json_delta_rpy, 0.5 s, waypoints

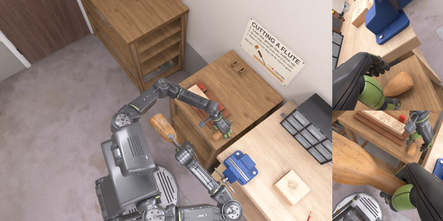R 266 46 1039, -39 17 -90, 88 34 -32, 0, tips 13 48 119, 21 43 122, 5 35 117, -11 44 118, -27 46 108. L 558 84 901, 6 4 -100, -40 91 1, 66, tips 15 -6 124, 21 -87 126, 4 -88 126, -12 -87 122, -27 -88 109. Base. Camera 107 -254 2278, 14 39 -91, 93 -37 -2

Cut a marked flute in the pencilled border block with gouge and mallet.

{"right": {"position": {"x": 0.1, "y": 0.2, "z": 2.1}, "rotation": {"roll": 1.2, "pitch": 0.3, "yaw": 0.0}, "thumb": {"thumb_x": 9.1, "thumb_y": 30.3, "thumb_z": -18.1}, "index": {"index_x": -3.8, "index_y": -30.6, "index_z": -23.6}, "middle": {"middle_x": -0.1, "middle_y": -0.2, "middle_z": 0.0}, "ring": {"ring_x": -0.4, "ring_y": -0.5, "ring_z": 0.3}, "little": {"little_x": 0.4, "little_y": -0.1, "little_z": -0.1}}, "left": {"position": {"x": 5.3, "y": 2.4, "z": 31.0}, "rotation": {"roll": 0.7, "pitch": -2.9, "yaw": -4.4}, "thumb": {"thumb_x": -0.4, "thumb_y": 0.5, "thumb_z": 0.2}, "index": {"index_x": 0.7, "index_y": -0.3, "index_z": -0.3}, "middle": {"middle_x": 0.0, "middle_y": 0.1, "middle_z": 0.0}, "ring": {"ring_x": 0.1, "ring_y": 0.1, "ring_z": 0.0}, "little": {"little_x": -0.2, "little_y": -1.6, "little_z": -0.1}}}
